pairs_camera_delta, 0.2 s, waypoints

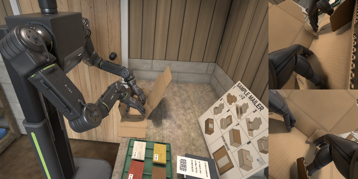R 5 134 983, 2 82 57, 100 0 -5, 81, tips 11 -10 103, 17 88 104, 3 89 105, -11 90 102, -24 88 86. L 15 82 1112, 1 88 47, -73 -31 61, 81, tips 12 11 103, 17 -87 105, 4 -89 104, -10 -90 102, -23 -87 86. Base. Camera 1440, 2 -88 -48

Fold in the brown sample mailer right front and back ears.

R: position x=-5 y=-12 z=+22 rotation rx=+0.1 ry=+1.0 rz=+0.4 thumb thumb_x=+2 thumb_y=+0 thumb_z=+1 index index_x=+1 index_y=+1 index_z=+0 middle middle_x=+0 middle_y=-1 middle_z=+0 little little_x=+0 little_y=+1 little_z=+0 | L: position x=-1 y=+8 z=+6 rotation rx=+0.3 ry=-0.4 rz=+0.9 thumb thumb_x=+0 thumb_y=-2 thumb_z=+1 index index_x=+0 index_y=-2 index_z=-1 middle middle_x=+0 middle_y=+1 middle_z=+1 little little_x=+0 little_y=-1 little_z=+0 | base forward=+0 left=+0 turn_left=+0.0
